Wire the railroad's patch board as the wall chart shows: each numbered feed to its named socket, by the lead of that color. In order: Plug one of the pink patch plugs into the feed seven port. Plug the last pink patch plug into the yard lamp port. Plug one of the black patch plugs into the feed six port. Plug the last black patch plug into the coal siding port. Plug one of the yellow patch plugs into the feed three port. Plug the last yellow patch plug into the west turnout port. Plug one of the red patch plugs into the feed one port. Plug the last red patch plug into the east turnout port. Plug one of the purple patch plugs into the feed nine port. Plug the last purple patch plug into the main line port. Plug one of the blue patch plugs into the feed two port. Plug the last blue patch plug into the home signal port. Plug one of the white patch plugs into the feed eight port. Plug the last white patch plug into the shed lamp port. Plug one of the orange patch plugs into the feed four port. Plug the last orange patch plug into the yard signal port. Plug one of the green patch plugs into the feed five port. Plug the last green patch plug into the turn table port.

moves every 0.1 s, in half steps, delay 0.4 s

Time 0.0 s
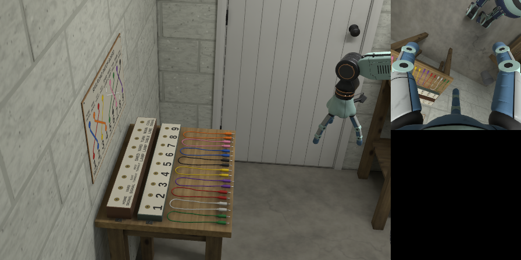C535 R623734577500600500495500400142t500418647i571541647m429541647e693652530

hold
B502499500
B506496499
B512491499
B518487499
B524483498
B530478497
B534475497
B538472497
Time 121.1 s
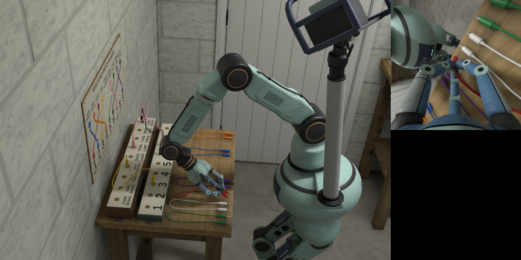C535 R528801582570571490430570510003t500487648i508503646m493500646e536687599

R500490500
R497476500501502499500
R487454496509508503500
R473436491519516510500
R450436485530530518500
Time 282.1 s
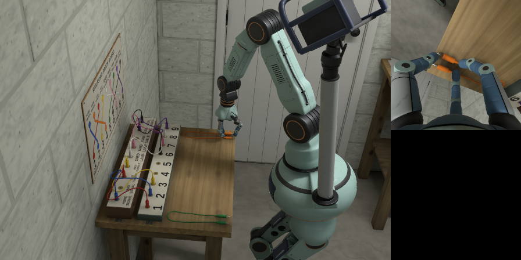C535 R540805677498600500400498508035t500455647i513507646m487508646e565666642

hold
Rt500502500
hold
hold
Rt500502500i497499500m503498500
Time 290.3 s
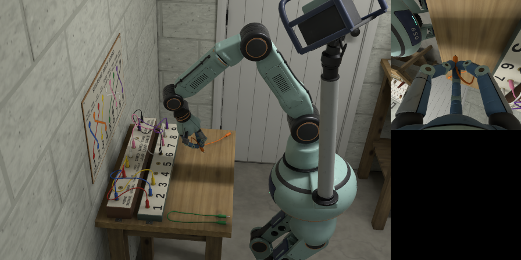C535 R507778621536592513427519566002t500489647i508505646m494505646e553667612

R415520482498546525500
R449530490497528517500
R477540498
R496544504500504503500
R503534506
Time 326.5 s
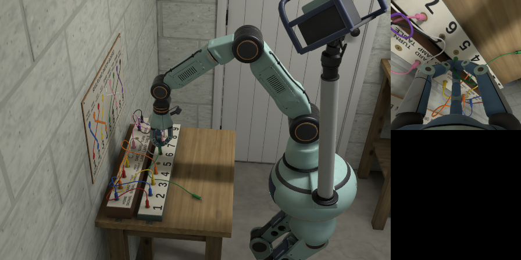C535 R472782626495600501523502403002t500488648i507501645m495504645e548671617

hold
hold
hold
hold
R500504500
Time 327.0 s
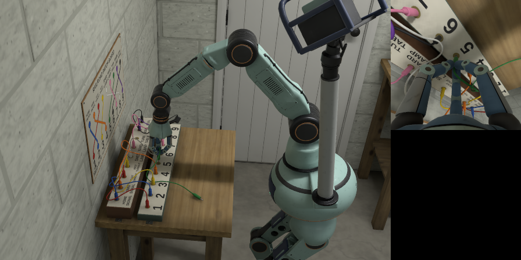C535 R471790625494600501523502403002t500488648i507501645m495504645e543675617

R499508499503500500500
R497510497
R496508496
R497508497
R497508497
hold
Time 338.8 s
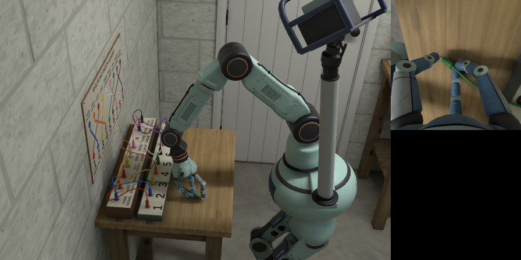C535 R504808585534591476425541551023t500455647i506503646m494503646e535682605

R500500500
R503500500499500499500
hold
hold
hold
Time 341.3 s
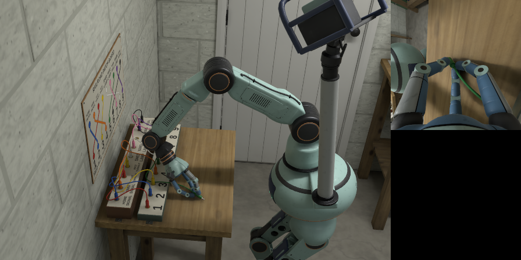C535 R504807585558571460441571540009t500479649i507504646m493504646e524697610

R499470499t500510496i498496499m504495498
R500478500t500511495i497494497m504493497
R500488500t500512494i497492497m504492496
Ri496492496
hold
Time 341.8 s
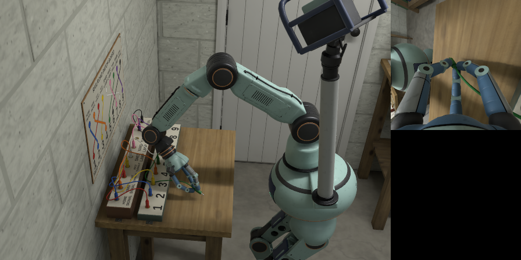C535 R504800585558571460441570540007t500483649i507506646m493506646e527693611

hold
R500490500
R500478500
R497456506499498501500
R492436514494496506500
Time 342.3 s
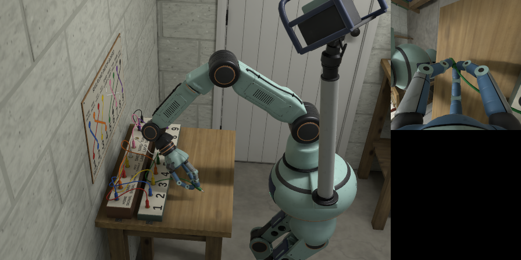C535 R504797585558571460441571540006t500484648i507505646m494505646e528691610

R479418536486492517500
R468410561481486529500
R455418584478480540500
R445438597477476547500
R439460603478472551500
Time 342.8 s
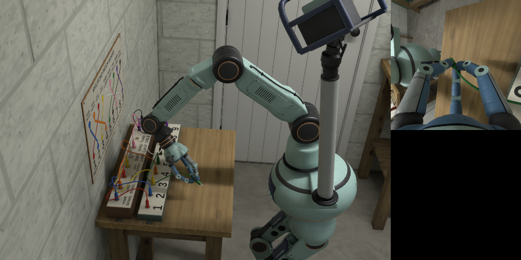C535 R504790586558571460440570539006t500484648i507505646m494505646e532686611

R437476603482468553500
R434486597490464551500
R431490594494460552500
R429494593497458552500
R427496590499456552500
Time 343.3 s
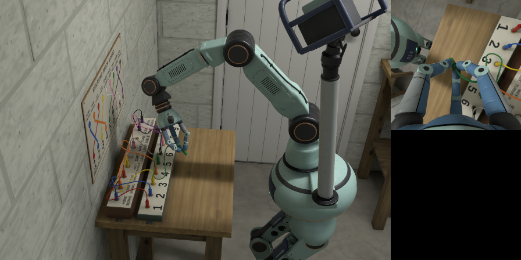C535 R491770609536581453412546511006t500484648i507505646m494505646e542677622

R422498589504452551500
R421500585506450551500
R425502578511450549500
R435504568512454542500
R451512547510466532500
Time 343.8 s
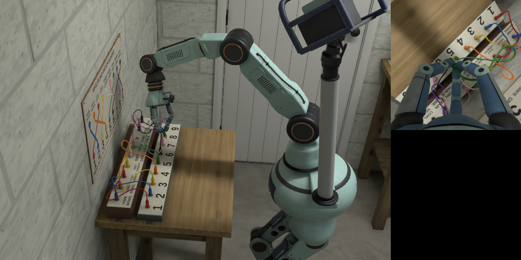C535 R471767635511589457404499473006t500484648i507505646m494505646e540681632

R468526527507478521500
R486540512504490510500
R497550503
R500552500500500500500
R499548499
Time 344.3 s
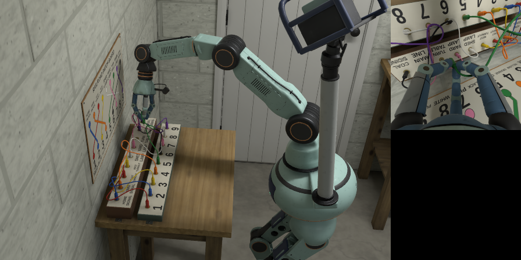C535 R453767655491593465430469436006t500484648i507505646m494505646e535690640

R497536500
R496524501
R493516504
R487512507
R485508510
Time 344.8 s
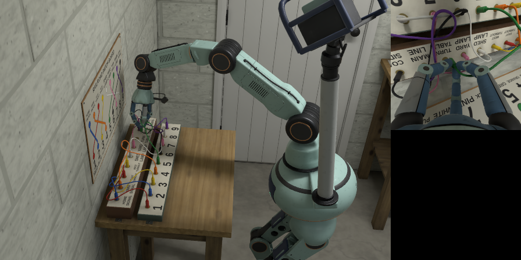C535 R451780656489593466435467432006t500484648i507505646m494505646e532695641

R485504510
R487502507
R492502506
hold
R499500501
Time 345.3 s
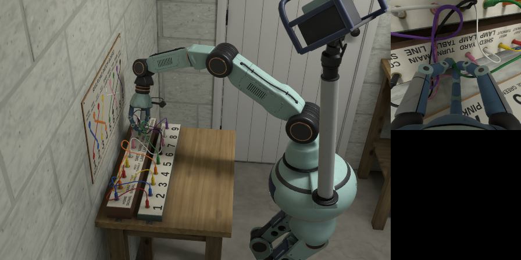C535 R449784658489593466434467432006t500484648i507505646m494505646e530700643

hold
hold
hold
R499504499
R496506499
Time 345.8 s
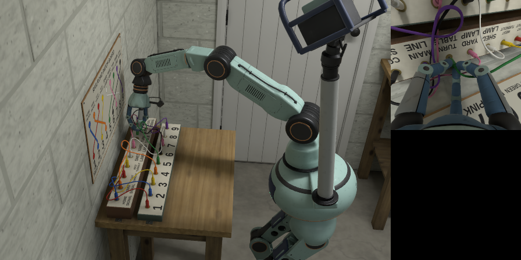C535 R447784659489593466434467432006t500484648i507505646m494505646e528702644

R496508499
R496508499
R496508499
R496508499
R496506499
hold
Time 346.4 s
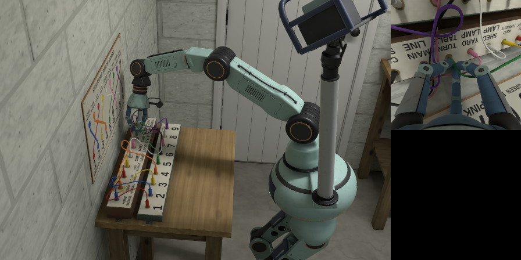C535 R446786659489593466434467432006t500484648i507505646m494505646e528703644

hold
hold
hold
hold
R500506500t500507496i497497498m503497498
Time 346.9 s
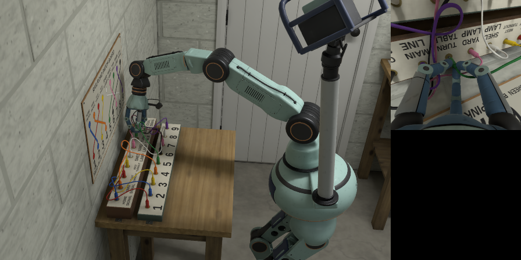C535 R445787659489593466434467432006t500484648i507505646m494505646e527705644

R500512500t500512495i492494495m508494495
R500514500t500517492i486491491m513491491
R503514500t500517492i485490490m514489490
R503516500
R500516500t500516492
R500520500
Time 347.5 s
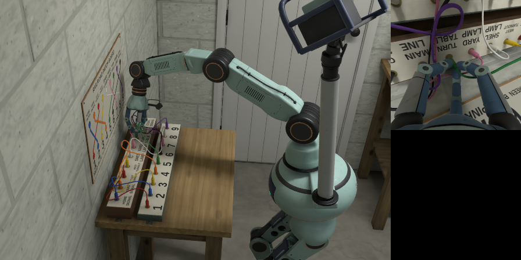C535 R445787659489593466434467432006t500484648i507505646m494506646e527705644

R500522500
R500526500
R500528500
R499526499
R500530497
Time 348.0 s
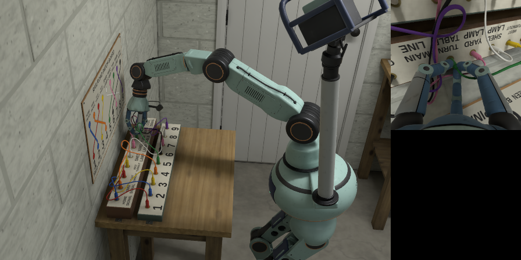C535 R446789659489593466435467432005t500486647i506506646m495507646e527705644

R499502499
R499500499
R499504499500500500500
hold
hold
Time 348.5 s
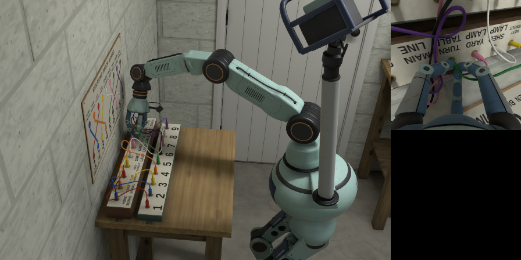C535 R446791659488593466435467432006t500487647i506508646m495508646e527706644

hold
R501502499
R501498499
hold
hold
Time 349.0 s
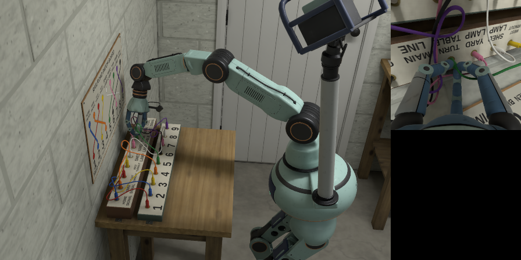C535 R445790659488593466435467432005t500486647i506507646m495507646e527706644

Rt500499498i503499499m498501499
Rt500496499i505500500m497502500
Rt500496499m497502500
Rt500495499i506500500m496502500
Rt500495499i505502501m496502500
Rt500493500i503502501m495501501
Rt500492501i501501501m496499501
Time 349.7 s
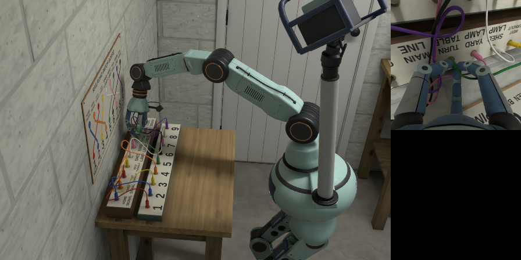C535 R446790659489593466435467432009t500483647i508507646m493508646e527705644

Rt500491501
Rt500491501
Rt500491501
Rt500491501
Rt500491500
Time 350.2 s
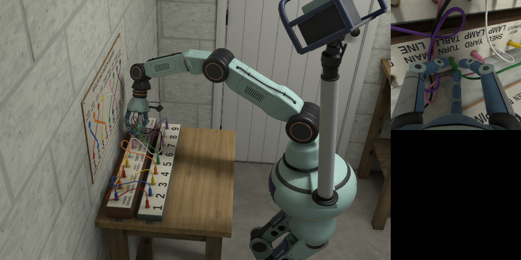C535 R446790659489593466435467432022t500475646i514508647m488509646e527705644

Rt500492500
Rt500494500
hold
hold
R500490500t500510499i513508500m484508501
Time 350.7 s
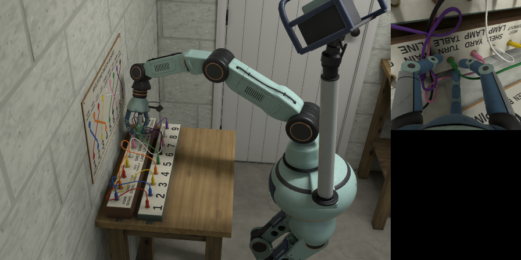C535 R446790659489593466435467432031t500461647i514508647m487508646e527705644

R500476500t500498499i527516500m466519499
R500454500t500483499i535521500m452527495
R500436500t500462498i537521499m445531489
R499416501t500455495i535520499m444530483
R497406503500500500500t500465494m448528479
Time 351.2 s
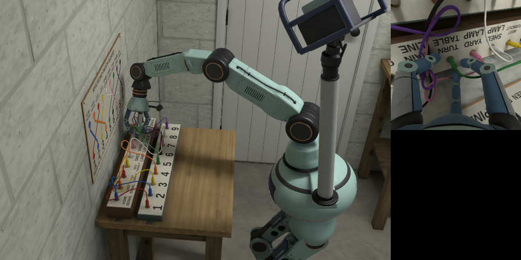C535 R446788659489593466435467432040t500461647i519511647m481512647e527705644

R503410506501502499500t500483496m450526475
R516428504504502499500t500494497
R544450501507502496500t500499500
R578476494508504491500t500506504
R603490491510504490500t500508505m481515481
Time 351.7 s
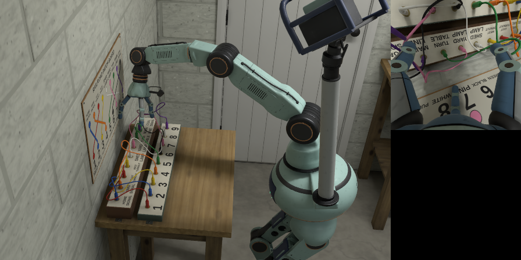C535 R448770658491593465434468432142t500412643i569540647m435534649e530699643

R619498490511504489500m508498506
R626500488513502490500t500504501m524488519
R626500488514500491500m526485520
R626500488515500493500m519489512
R627502489517500494500
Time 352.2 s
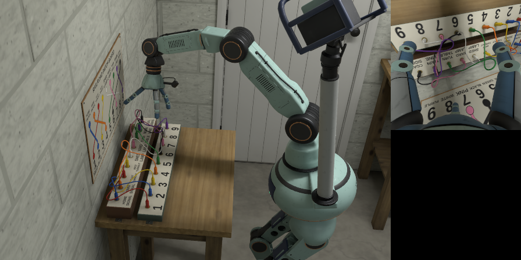C535 R467761657497596471429478433142t500416646i571541647m400557624e541681638

R629502488515498496500
R626500488517496497500
R617500488518496498500
R604500490518494501500
R576502493514496503500
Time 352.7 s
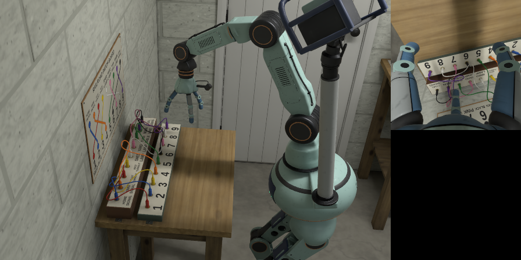C535 R501762654502599484428490432142t500419646i571541647m428542646e564662627

R549500495510498501500
R521500498
hold
hold
hold
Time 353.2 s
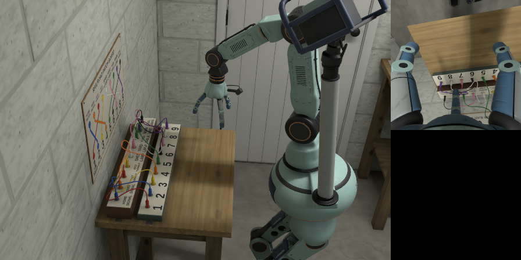C535 R528762651500600499430499428142t500418646i571541647m428541646e588653614

hold
hold
hold
hold
hold
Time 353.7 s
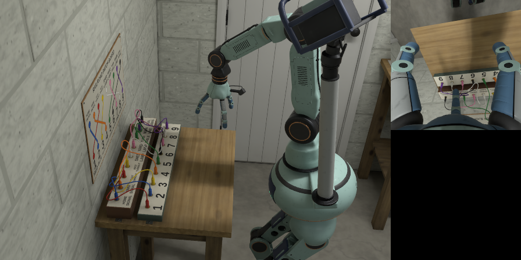C535 R529762651501600500430501428142t500418646i571541647m428541646e590652613

hold
hold
hold
hold
hold
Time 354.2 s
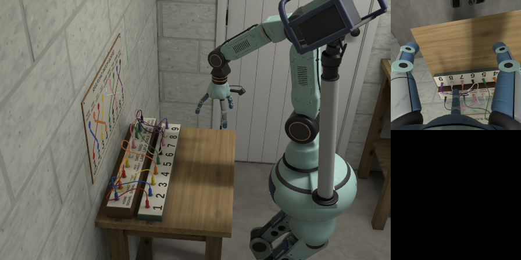C535 R529762651501600500430501428142t500418646i571541647m428541646e590652613

done
